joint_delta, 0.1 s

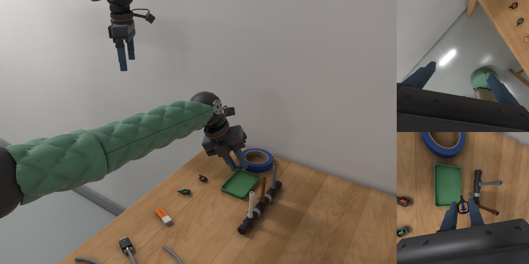R joints 85 -14 -94 38 -113 66 -17, 1017 320 104, 46 6 -89, 87 -26 43, 23. L joints -20 115 18 105 112 -81 22, 670 585 330, 0 0 -100, 0 -100 0, 110. Torso joints 669. Camera 928 -443 642, -3 87 -49, 100 2 -2

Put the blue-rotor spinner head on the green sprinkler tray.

R485501518495506478565477
